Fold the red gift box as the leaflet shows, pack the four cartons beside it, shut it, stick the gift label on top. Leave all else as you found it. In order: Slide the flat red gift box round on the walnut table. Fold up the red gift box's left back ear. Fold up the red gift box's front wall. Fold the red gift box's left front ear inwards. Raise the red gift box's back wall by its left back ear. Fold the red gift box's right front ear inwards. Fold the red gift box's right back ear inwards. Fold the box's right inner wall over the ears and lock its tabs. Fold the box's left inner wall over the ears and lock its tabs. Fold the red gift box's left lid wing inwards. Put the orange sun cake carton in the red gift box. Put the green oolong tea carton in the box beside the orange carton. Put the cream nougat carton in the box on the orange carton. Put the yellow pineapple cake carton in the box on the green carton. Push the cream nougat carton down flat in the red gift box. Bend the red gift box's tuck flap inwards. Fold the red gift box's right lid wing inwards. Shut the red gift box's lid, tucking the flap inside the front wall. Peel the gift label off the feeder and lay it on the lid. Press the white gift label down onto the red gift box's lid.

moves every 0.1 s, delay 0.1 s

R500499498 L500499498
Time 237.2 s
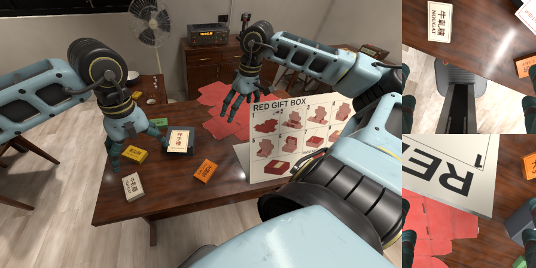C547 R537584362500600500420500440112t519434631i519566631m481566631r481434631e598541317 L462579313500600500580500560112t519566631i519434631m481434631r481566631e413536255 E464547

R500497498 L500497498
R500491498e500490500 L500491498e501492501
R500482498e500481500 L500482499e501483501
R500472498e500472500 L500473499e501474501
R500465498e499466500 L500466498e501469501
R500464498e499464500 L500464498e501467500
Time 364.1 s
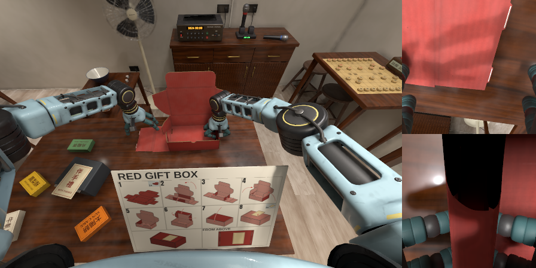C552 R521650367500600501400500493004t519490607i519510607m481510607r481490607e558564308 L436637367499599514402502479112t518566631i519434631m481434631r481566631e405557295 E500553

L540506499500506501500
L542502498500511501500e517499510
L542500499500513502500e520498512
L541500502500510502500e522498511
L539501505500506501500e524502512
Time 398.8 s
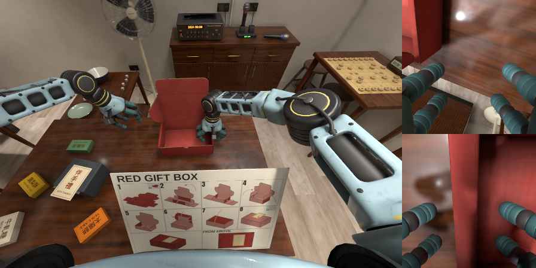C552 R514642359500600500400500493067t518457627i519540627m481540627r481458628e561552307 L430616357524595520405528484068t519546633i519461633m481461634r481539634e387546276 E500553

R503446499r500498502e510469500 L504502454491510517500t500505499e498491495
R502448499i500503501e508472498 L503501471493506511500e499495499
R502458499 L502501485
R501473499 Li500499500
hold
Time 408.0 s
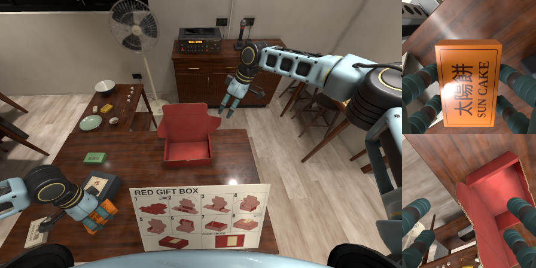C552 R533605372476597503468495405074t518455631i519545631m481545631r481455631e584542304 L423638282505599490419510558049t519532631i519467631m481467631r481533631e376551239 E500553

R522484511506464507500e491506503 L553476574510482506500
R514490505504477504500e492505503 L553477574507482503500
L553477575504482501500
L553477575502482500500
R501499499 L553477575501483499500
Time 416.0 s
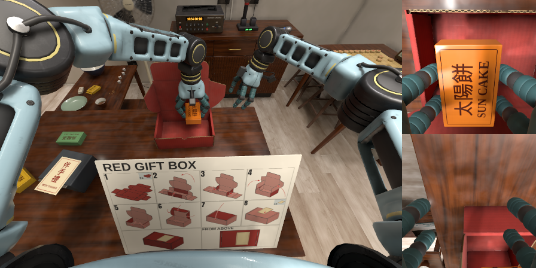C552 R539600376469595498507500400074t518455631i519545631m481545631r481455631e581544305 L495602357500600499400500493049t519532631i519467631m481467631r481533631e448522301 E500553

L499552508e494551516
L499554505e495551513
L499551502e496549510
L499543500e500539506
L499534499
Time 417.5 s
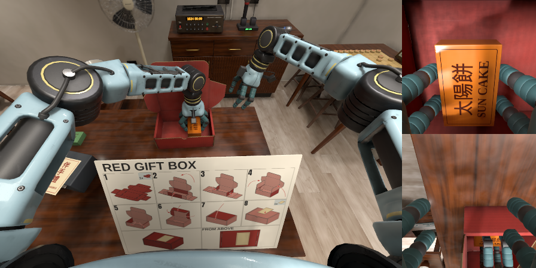C552 R539600376469595497507500400074t518455631i519545631m481545631r481455631e581544304 L494618359500600500400500494053t519534631i519465631m481465631r481535631e444538306 E500553

L483436481500493500500t500517500i500483500m500483500r500517500e473456489
L467449466500485500500t500520500i500481500m500480500r500520500e455455482
L452464451499478500500t500515500m500485500r500515500e441458475
L441476441499473500500i500493499e430466468
L434482438498470500500e425479462
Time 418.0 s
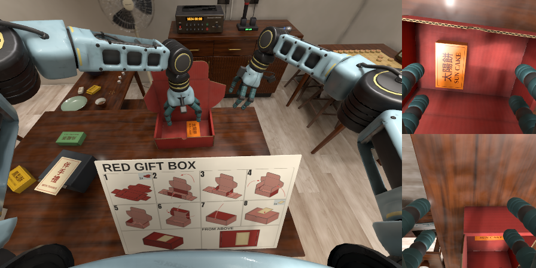C552 R539600376469595497507499400074t518455631i519545631m481545631r481455631e581544305 L481600346500600501403500474091t519554631i519447631m481447632r481553631e426520298 E500553

L428487446498467500500e421497459
L422491457498466500500e421514456
L416494473498464500500e426528455
L411497486498464500500e435535453
L408500495498464501500e446536453
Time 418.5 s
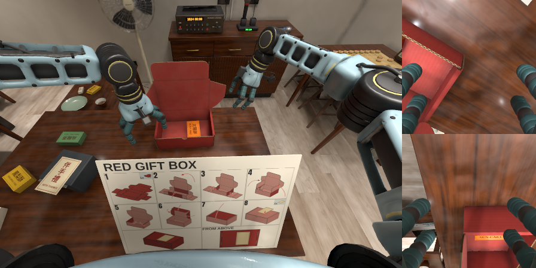C552 R539600376469595497507500400074t518455631i519545631m481545631r481455631e581544305 L451596331501600501425502434091t519554631i519446631m481446632r481554631e395525280 E500553

L407502499499464501500e457536455
L408505506499465502500e469531463
L410508513499466502500e480523473
L412511523499468502500
L415514530499470501500
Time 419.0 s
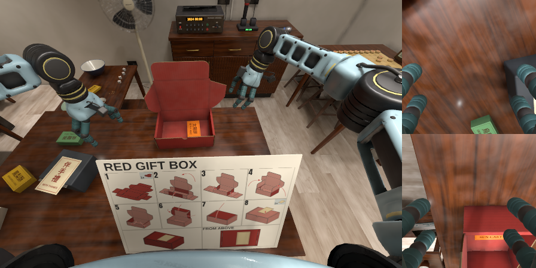C552 R539600376469595498507500400074t518455631i519545631m481545631r481455631e581544305 L415597334501600500463501407091t519554631i519446631m481446632r481554631e382536265 E500553

L417516534500471501500
L419518533500473502500
L424521526500478502500
L431524517501484502500
L441527508
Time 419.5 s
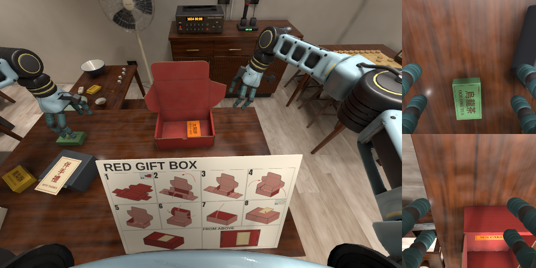C552 R539600376469595498507500400074t518455631i519545631m481545631r481455631e582544305 L384605346502600499496499400091t519554631i519446631m481446632r481554631e384539270 E500553

L452526501501495502500
L468519498
hold
hold
hold
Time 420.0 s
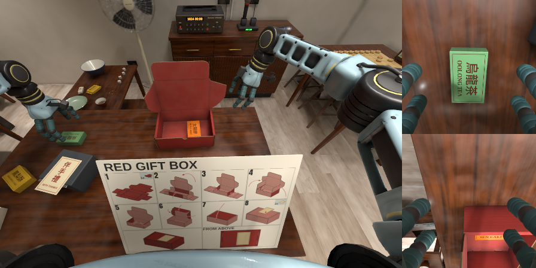C552 R539600376469595497507500400074t518455631i519545631m481545631r481455631e582544305 L372612346500600499501499400091t519554631i519446631m481446632r481554631e385543272 E500553

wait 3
L501499499
L502499499
L503498499
hold
hold
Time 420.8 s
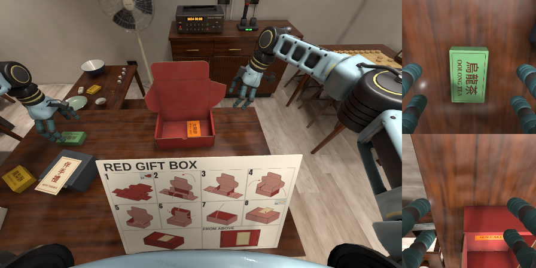C552 R539600376469595497507500400074t518455631i519545631m481545631r481455631e582544305 L372612346500600500501500400091t519554631i519446631m481446632r481554631e385543272 E500553

L501499499
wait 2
L494509500500501500500t500496500i500505500m500504500r500496500
L488520501
L484531502500502500500t500496500i500506500r500496500
L486536502t500496500i500506500m500504500r500496500
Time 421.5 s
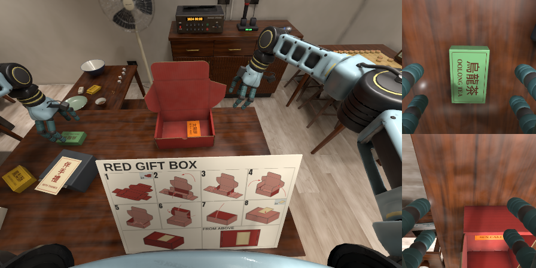C552 R539600376469595497507500400074t518455631i519545631m481545631r481455631e581544305 L369616347500600499500499400085t519551631i519450631m481449631r481551631e386545275 E500553

L490536501t500496500i500506500m500504500r500496500
L495532500t500496500i500506500r500496500
L499522499t500495500i500505500m500504500r500496500
Lt500495500i500506500m500504500r500496500
Lt500495500i500505500m500504500r500496500
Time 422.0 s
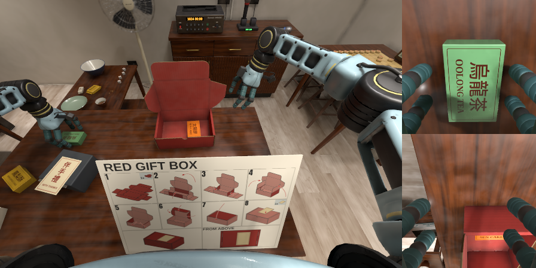C552 R539600376469595497507500400074t518455631i519545631m481545631r481455631e582544305 L366629348500600499499499400071t519545631i519457631m481454631r481546631e389550278 E500553

Lt500495500i500505500m500504500r500496500
Lt500495500i500505500m500504500r500495500
Lt500495500i500505500m500504500r500495500
Lt500495500i500505500m500504500r500495500
Lt500495500i500505500m500504500r500495500
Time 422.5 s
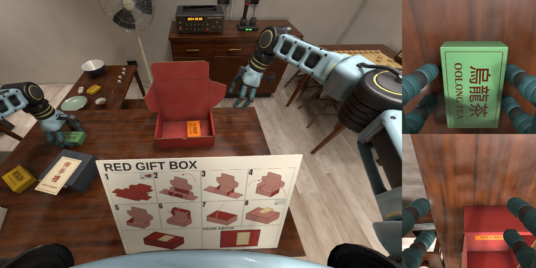C552 R539600376469595497507500400074t518455631i519545631m481545631r481455631e582544305 L366629348500600499499499400057t519538631i519464631m481459631r481540631e388550278 E500553

Lt500495500i500505500m500504500r500495500
Lt500500499i500501500m500505500r500495500
Lt500501500m500505500r500495500
Lt500501500m500505500r500499500
Lm500505500
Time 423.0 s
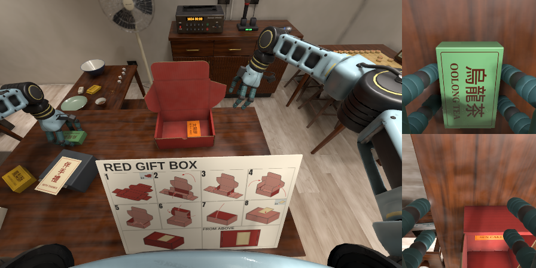C552 R539600376469595497507500400074t518455631i519545631m481545631r481455631e582544305 L366629348500600499499499400054t519536631i519466631m481465631r481535631e388550278 E500553

Lm500505500r500501500
Lt500497499i500504499m500504499r500496499
Lt500493499i500511498m500510498r500488498
Lt500489498i500517497m500516496r500482497
Lt500489499i500517497m500517496r500481497
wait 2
L501482499
L501465499
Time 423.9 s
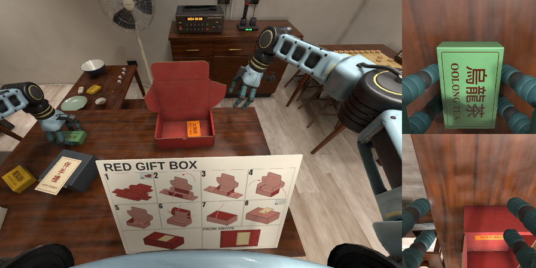C552 R539600376469595497507500400074t518455631i519545631m481545631r481455631e582544305 L366629348500600499499499400049t519534631i519468631m481468631r481534631e388550278 E500553

L501448499e496480494
L501439498e497475493
L503433498
L509434496500502500500
L531448489500507500500
